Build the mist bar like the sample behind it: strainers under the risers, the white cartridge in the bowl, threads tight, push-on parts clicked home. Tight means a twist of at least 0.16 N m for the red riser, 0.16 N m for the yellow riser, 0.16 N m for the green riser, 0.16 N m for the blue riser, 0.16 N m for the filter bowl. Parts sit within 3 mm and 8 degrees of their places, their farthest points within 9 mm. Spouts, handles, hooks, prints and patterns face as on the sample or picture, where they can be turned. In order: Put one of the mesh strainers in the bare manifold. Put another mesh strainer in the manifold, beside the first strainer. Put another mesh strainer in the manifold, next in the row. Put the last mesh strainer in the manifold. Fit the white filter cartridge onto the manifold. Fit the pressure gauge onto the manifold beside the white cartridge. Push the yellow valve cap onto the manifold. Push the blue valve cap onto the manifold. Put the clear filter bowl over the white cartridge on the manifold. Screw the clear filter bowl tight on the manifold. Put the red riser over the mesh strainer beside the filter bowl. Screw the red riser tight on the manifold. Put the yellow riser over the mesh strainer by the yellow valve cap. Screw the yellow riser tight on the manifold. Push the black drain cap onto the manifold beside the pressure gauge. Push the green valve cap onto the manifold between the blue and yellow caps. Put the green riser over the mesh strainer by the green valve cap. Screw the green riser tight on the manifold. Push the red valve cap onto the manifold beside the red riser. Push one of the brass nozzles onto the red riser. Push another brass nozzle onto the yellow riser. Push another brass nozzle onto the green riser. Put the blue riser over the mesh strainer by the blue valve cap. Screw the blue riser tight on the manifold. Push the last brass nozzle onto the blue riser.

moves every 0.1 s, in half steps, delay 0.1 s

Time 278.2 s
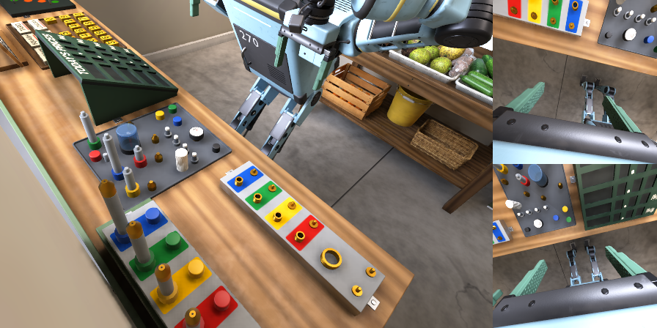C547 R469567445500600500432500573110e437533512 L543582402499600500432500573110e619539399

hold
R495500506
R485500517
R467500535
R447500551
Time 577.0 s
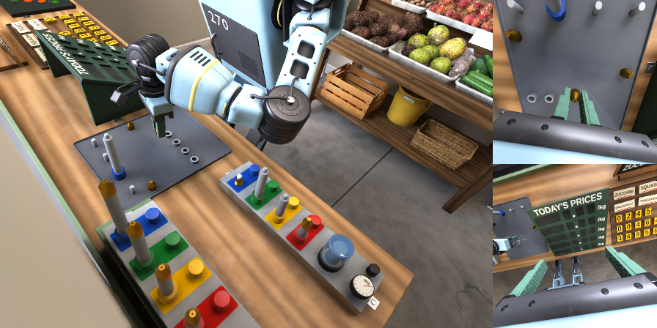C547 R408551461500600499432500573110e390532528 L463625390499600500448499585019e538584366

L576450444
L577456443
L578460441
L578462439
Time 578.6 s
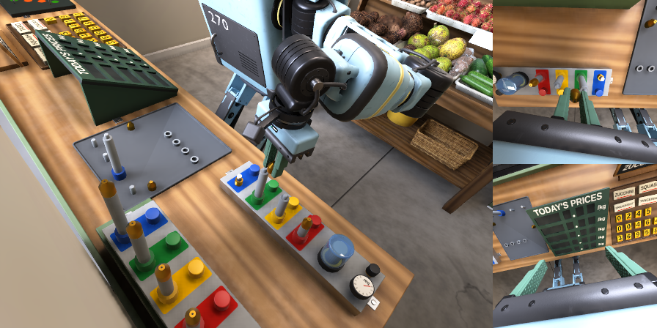C547 R408551461500600499432500573110e390532528 L529600340499600501448499585019e597565374

L523534482
L505528496
L500516500
L500508500
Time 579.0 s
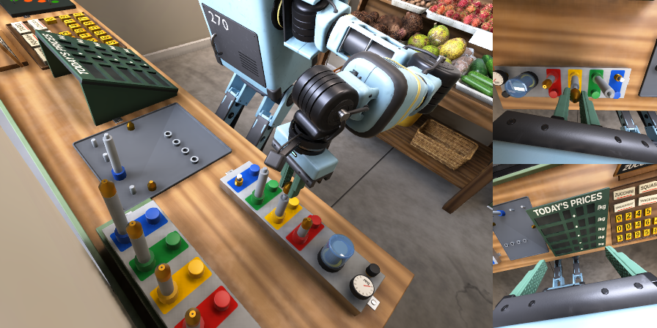C547 R408551461500600499432500573110e390532528 L536607335499600500448499585019e601565376

L500504500
L500504500
hold
hold
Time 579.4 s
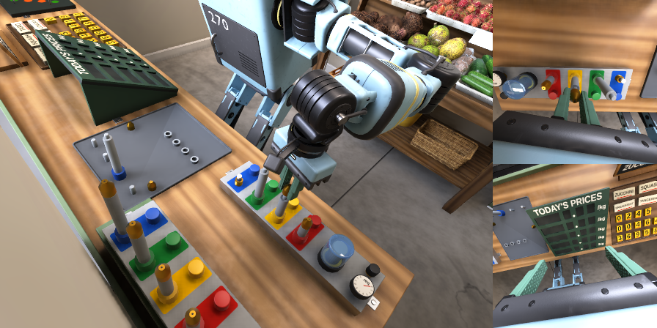C547 R408551461500600499432500573110e390532528 L536608335499600500448499585019e601565376

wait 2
L500502500
L499504502
L501506503
L500508500
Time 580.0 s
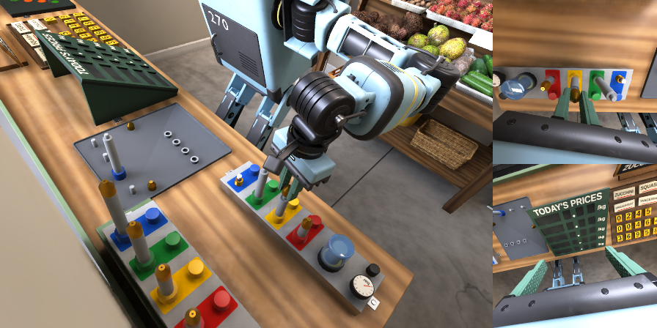C547 R408551461500600499432500573110e390532528 L536609335499600500448499585019e601565376

L500510500
L500512500
L500512500
L500514500
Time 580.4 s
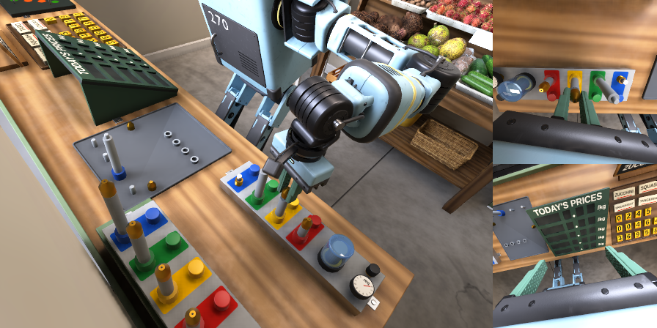C547 R408551461500600499432500573110e391532528 L536611335499600500448499585019e601565377

L500520500
L500526500
L500528500
L500528500
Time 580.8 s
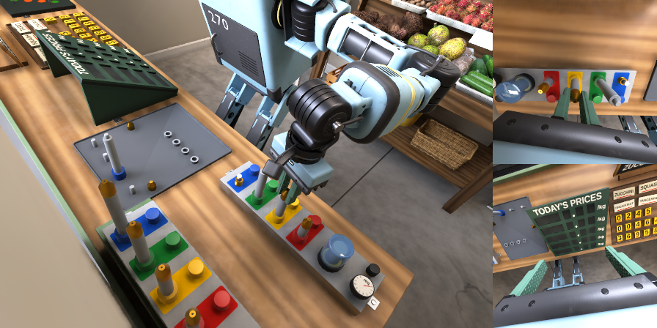C547 R408551462500600499432500573110e390532528 L536613335498600499448500585019e601565377

hold
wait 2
L502512501
L502506501
L500500500
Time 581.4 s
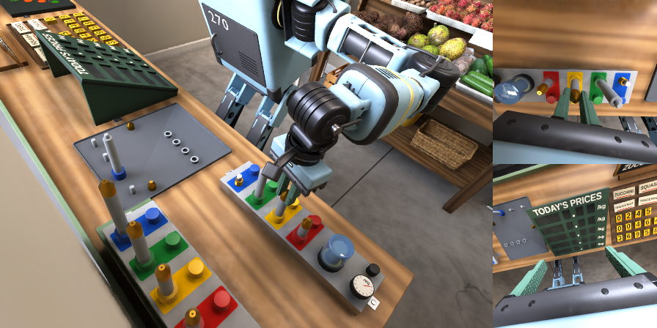C547 R408552461500600499432500573110e390532528 L536613335498600500448500585019e601565377

L499496502
hold
hold
hold
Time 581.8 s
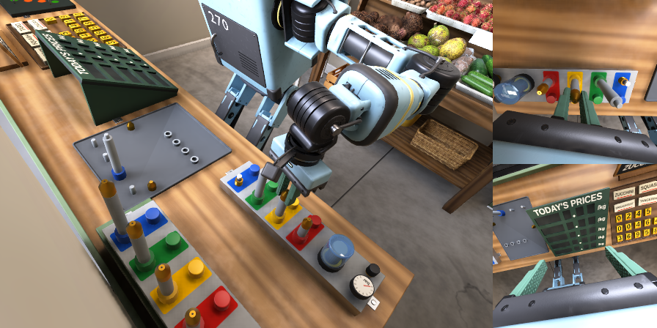C547 R408551461500600499432500573110e391532528 L536613335499600500448499585019e601565377

L500500500
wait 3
L499500502500500500511
hold
hold
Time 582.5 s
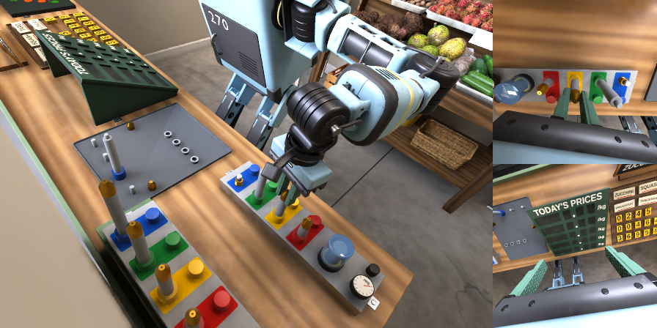C547 R408551461500600499432500573110e391532528 L536613335499600500448499585030e601565377

hold
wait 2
L501484498
L500466500
L496440503
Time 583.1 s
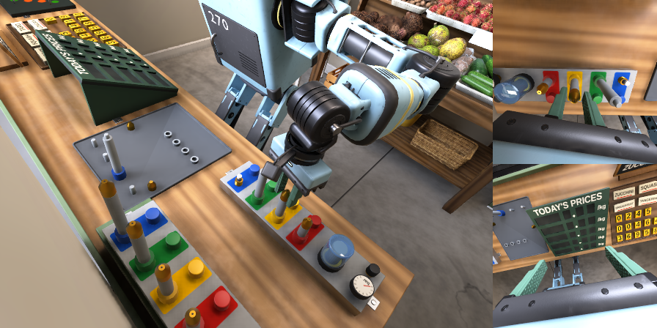C547 R408551461500600499432500573110e390532528 L536611335499600500448499585030e601565377

L491424509500504500500
L471428521500512500500
L447448538501520498506
L427482550501526498500
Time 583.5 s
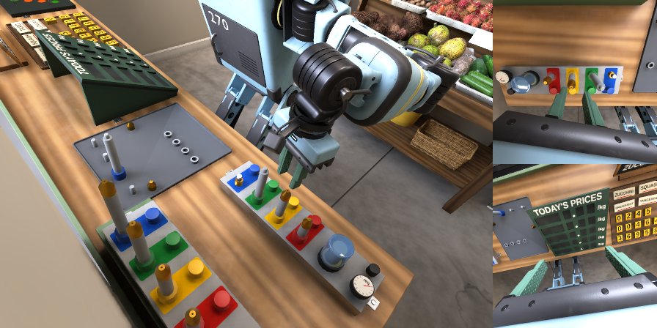C547 R408551461499600499432500573110e391532528 L532597339499600500453499588031e596565373

L419512557500530500500
L417528561500532500500
L416530563500534500500e440518476
L414530562502534501500e438518477
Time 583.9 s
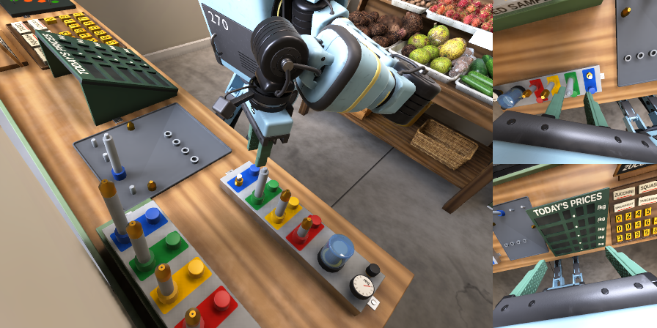C547 R408551461500600499432500573110e391532528 L515599351500600500474500597036e584569368

L414528562502532501500
L414530562500532500500
L414528562500532500500e421510484
L414530562500532500500e419504488
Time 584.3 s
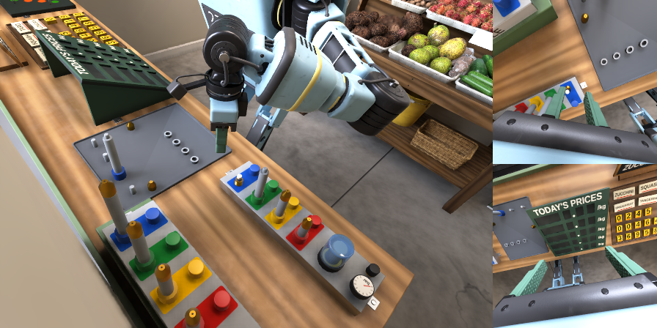C547 R408551461500600499432500573110e391532528 L499604362500600500495500600036e572573364

L415528560501532503500e419508492
L415530560502534501500e417502496
L417528561500534500500e412500500
L415528560499532502500e409508507
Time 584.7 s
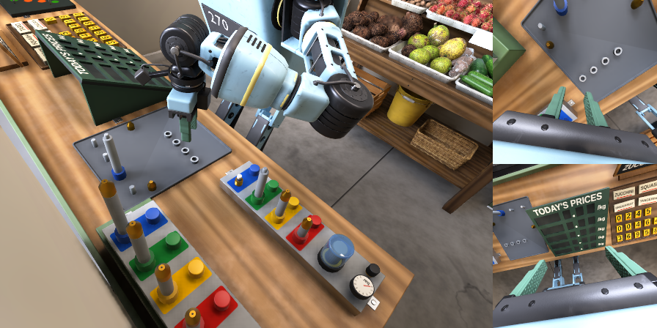C547 R408551461499600499432500573110e391532528 L478611377500600501523499597036e549574362

L416532563500532500500e410518514
L415530560500532500500e409516521
L415532560502532501500
L417534561502532501500
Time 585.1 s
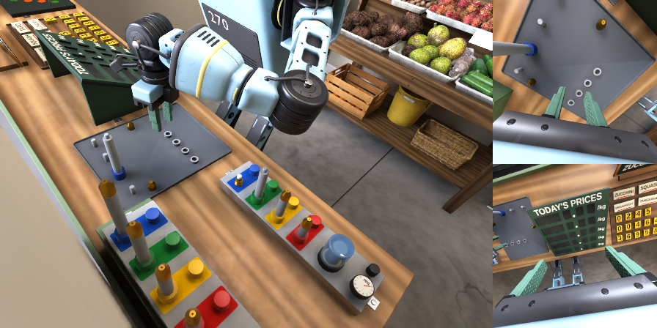C547 R408551461499600499432500573110e390532528 L460618390500600500545500589036e529577367

L417534561499532502500
L420536560499530502500
L424538556499530502500
L443536541499522502500
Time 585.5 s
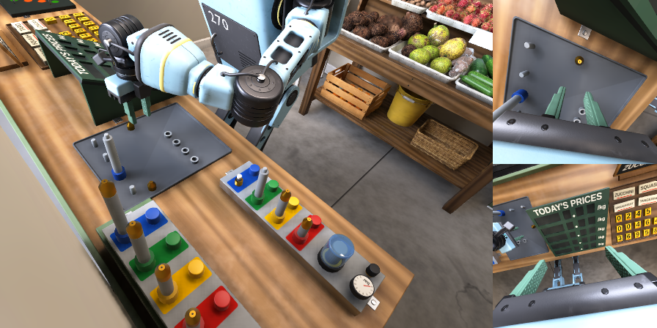C547 R408551461500600499432500573110e391532528 L442625403500600501565499576036e511581376

L465530525500514500500
L484520510
L496514503
L501508498
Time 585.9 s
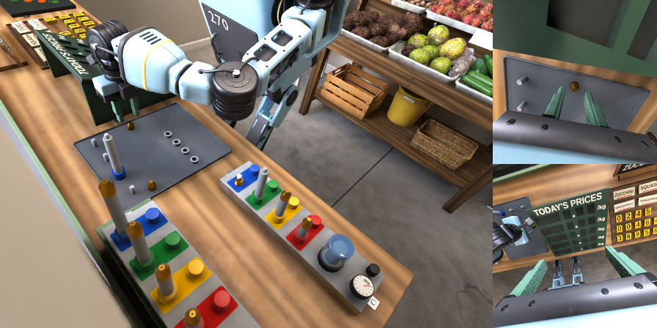C547 R408551461500600499432500573110e391532528 L435631408500600501571499570036e506583379

L501506498
hold
hold
hold
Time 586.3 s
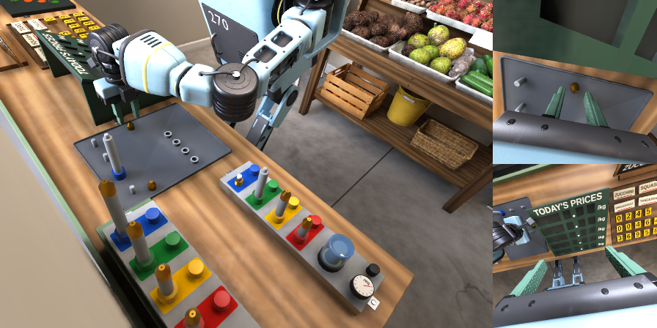C547 R408551461500600499432500573110e390532528 L435632408500600501571499570036e507584379

L500512500
L500524500
L500532500e503508499
L500530500
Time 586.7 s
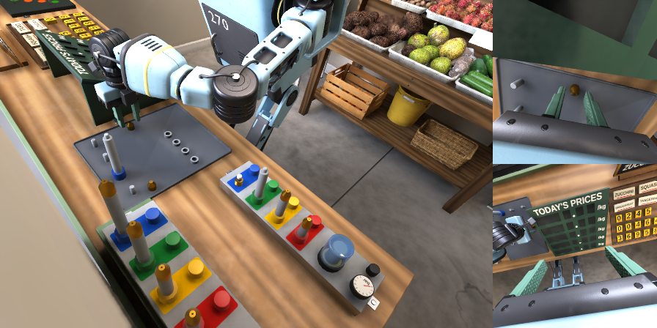C547 R408551461500600499432500573110e390532528 L435636408500600501571499570036e507585379

L500522500
L500512500
hold
L500502500
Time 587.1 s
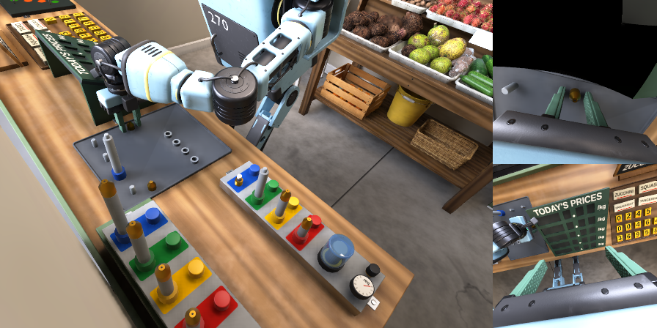C547 R408551461500600499432500573110e390532528 L435640408500600501571499570036e507586380

L500500500500500500475
hold
hold
hold
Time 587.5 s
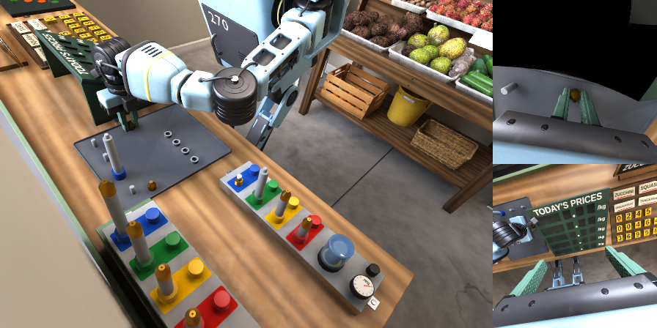C547 R408551461500600499432500573110e390532528 L435640408500600501571499570019e507586380

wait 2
L503490499
L510478494500498500500
L529466479500492500500
L550460465500486500500
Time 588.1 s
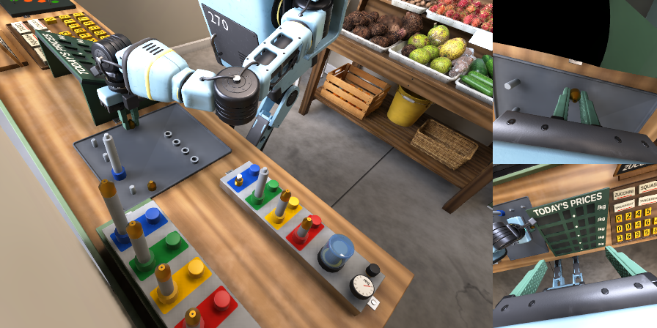C547 R408551461500600499432500573110e390532528 L438636406500600500569500572019e510585377

L567456453500482500500
L576456449500482500500
L579458446500480500500
L582460445501480498500
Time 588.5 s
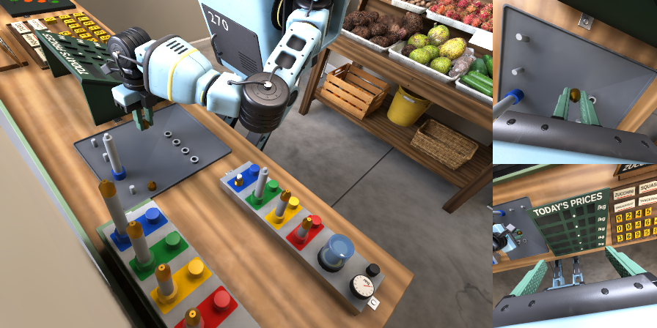C547 R408551461500600499432500573110e390532528 L454626395499600500559500581019e526581368

L582462445501480498500e587474470
L580462444501480498500
L580462444500478500500
L582466445500478500500
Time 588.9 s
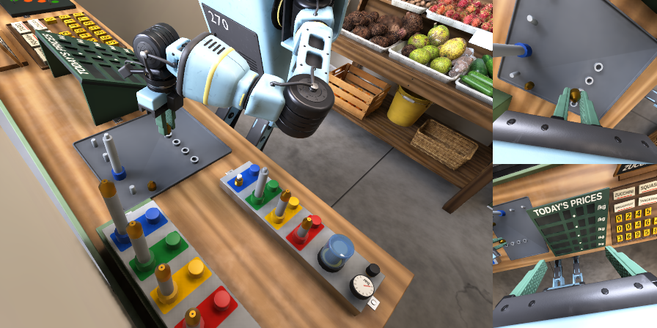C547 R408551461500600499432500573110e390532528 L471618383499600500546500589019e545577363

L583466444501480498500
L583466444501480498500
L580464444498478499500
L580466444498478499500
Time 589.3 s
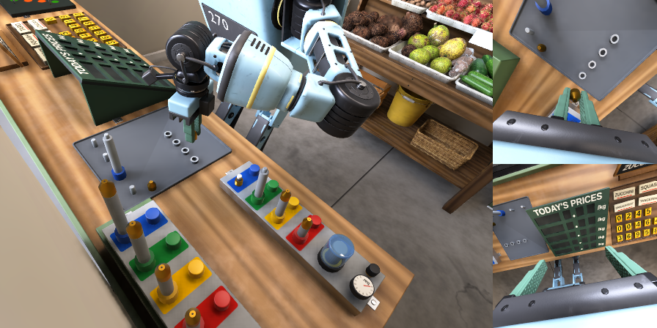C547 R408551461500600499432500573110e390532528 L489611372499600500531500595019e564572363

L583466444501480498500
L583468444501480498500
L583468444500478500500
L583470444500478500500
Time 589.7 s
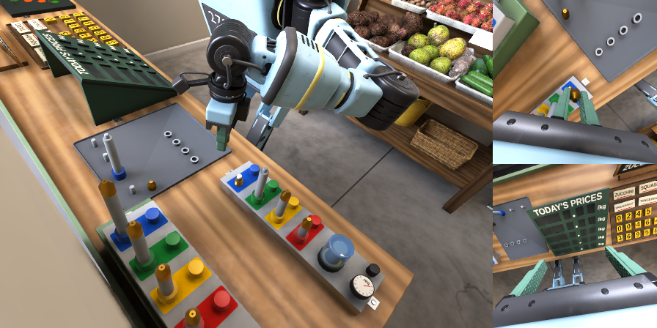C547 R408551461500600499432500573110e390532528 L507604360500600500516500599019e581568367

L583474444500478500500
L579480446498480499500
L559492459498484499500
L539502473500490500500
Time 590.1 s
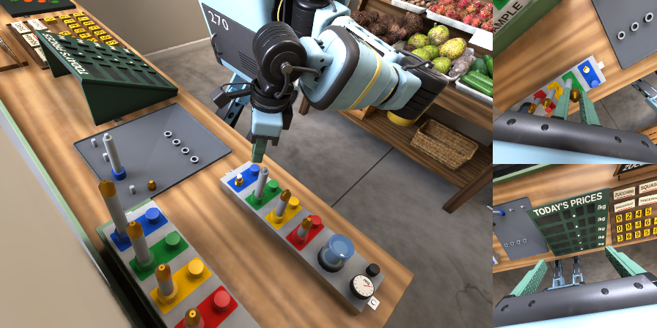C547 R408551461500600499432500573110e390532528 L523600349499600500502500600019e594565372

L518510487
L505510496
L500508500
L499506502
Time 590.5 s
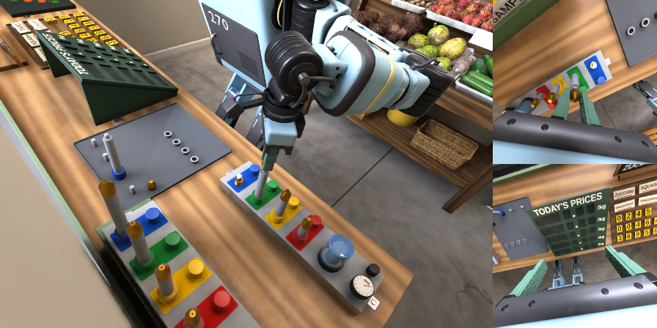C547 R408551461500600499432500573110e390532528 L525601347499600500500500600019e596565373

hold
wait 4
L501502498
L501506498
L501508498
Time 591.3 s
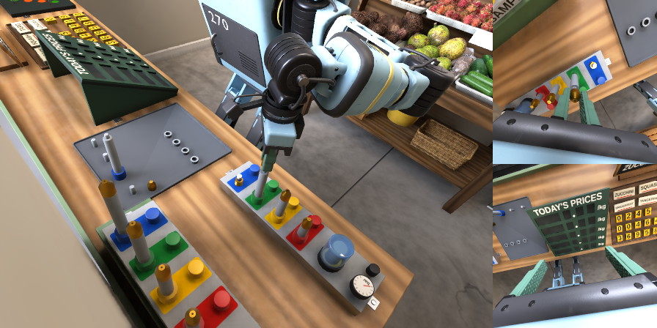C547 R408551461500600499432500573110e390532528 L525602347499600500500500600019e596565373

L500508500
L500510500
L500512500
L500514500
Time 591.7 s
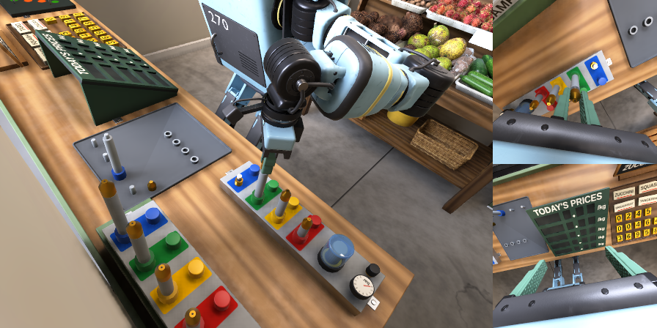C547 R408551461500600499432500573110e390532528 L525604347499600500500500600019e596565373

L500514500
L500520500
L500526500
L500526500501500498500
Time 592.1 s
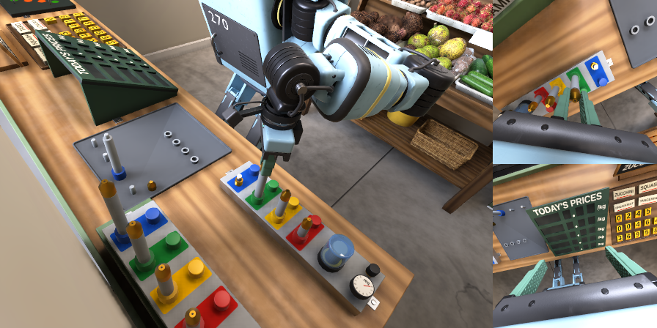C547 R408551462500600499432500573110e390532528 L525606347499600500500500600019e597565374

L500524500
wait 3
L500514500
L500506500
L500502500
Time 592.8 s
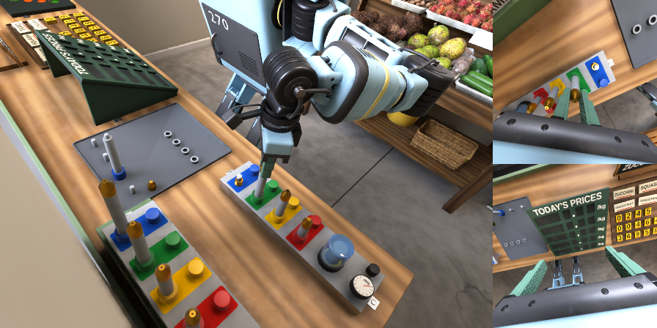C547 R408552461500600499432500573110e390532528 L525607347499600500500500600019e596566374

L500496500
hold
hold
hold
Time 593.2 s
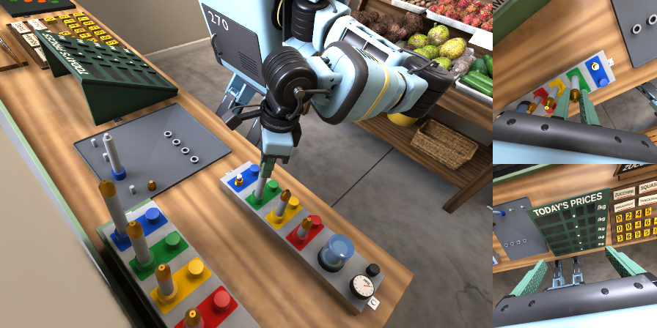C547 R408551461500600499432500573110e390532528 L525607347500600500500500600019e596566374

L500500500
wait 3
L500500500500500500511
hold
hold
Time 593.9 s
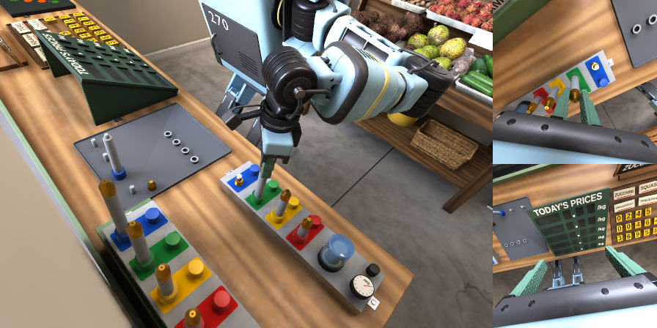C547 R408551461500600499432500573110e391532528 L525607347499600500500500600027e596566374

hold
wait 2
L500484500
L500466500
L492444503500498500500
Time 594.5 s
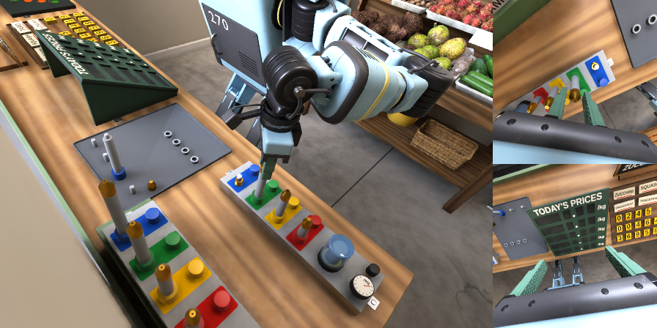C547 R408551461500600499432500573110e390532528 L525606347500600500500500600030e596565373

L478430504500492500506
L445438510500482500500
L416460515500474500500
L398486520501470498500e410498465
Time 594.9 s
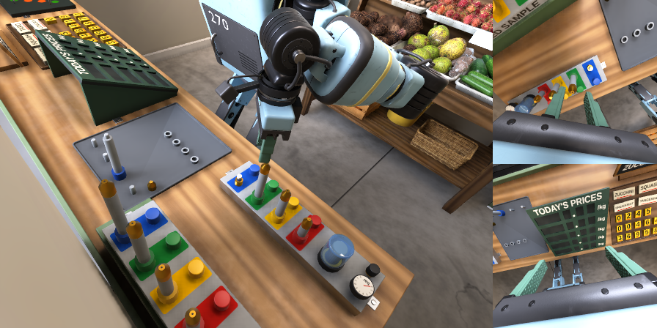C547 R408551461499600499432500573110e391532528 L517592349499600500491500600036e584566367

L395502520500466500500e411484472
L395510520500466500500e416480479
L395512520500466500500e413476485
L393516519500466500500e409484489
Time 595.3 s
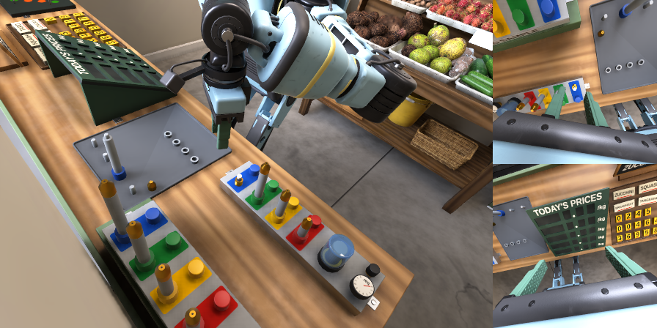C547 R408551461499600499432500573110e391532528 L495592353500600501467499594036e565562362

L392516521499466502500e406494495
L394516522499466502500
L395514520499466502500
L395518520500466500500
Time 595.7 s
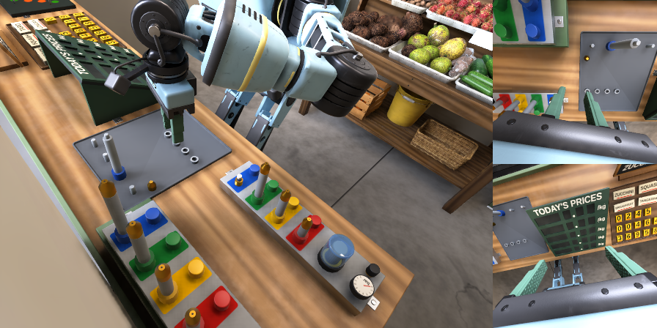C547 R408551461499600499432500573110e391532528 L475594357500600501446499584036e549561362

L395518520499466502500
L395520520499466502500
L401520519499468502500e408496531
L425520515500476500500
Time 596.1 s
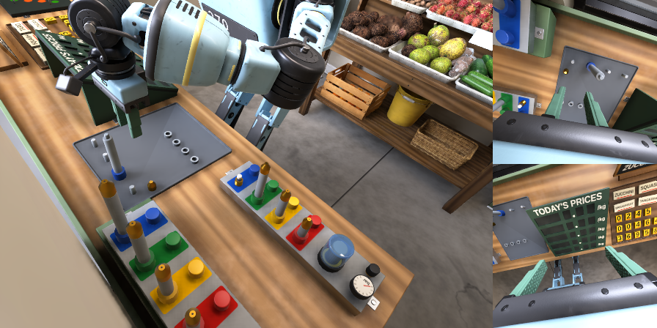C547 R408551461499600499432500573110e391532528 L449599362500600501425499566036e522561368

L452516509499486502500
L479514502499492502500
L494512499
L500510500
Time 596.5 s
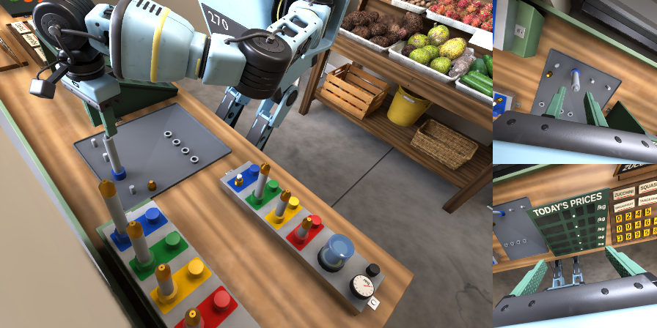C547 R408551461500600499432500573110e390532528 L440602363499600501418499558036e516562371

L500506500
hold
hold
hold
L500512500
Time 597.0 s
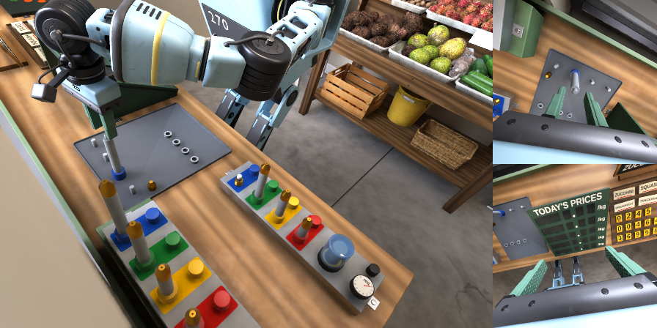C547 R408551461500600499432500573110e390532528 L440603363499600501418499558036e516562371

L500526500
L500534500
L500536500
L502538501
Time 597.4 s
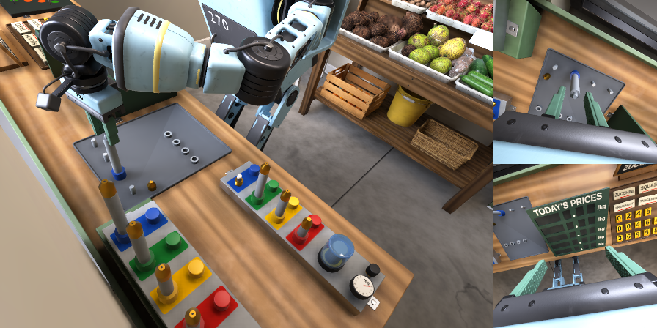C547 R408551461500600499432500573110e390532528 L440610363499600501418499558036e517566370

L500536500
L500526500
L500514500
L500504500
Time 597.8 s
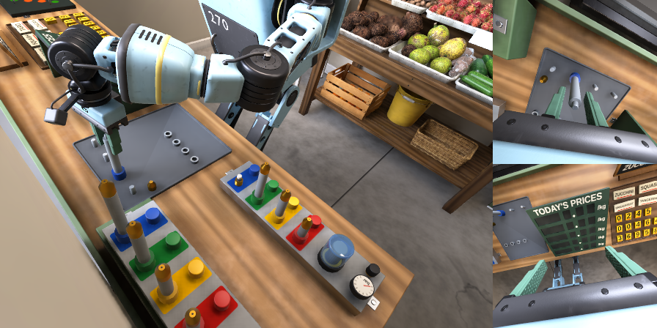C547 R408551461500600499432500573110e390532528 L440616363499600501418499558036e517569370

L500502500
L500500500500500500475
L500500500
hold
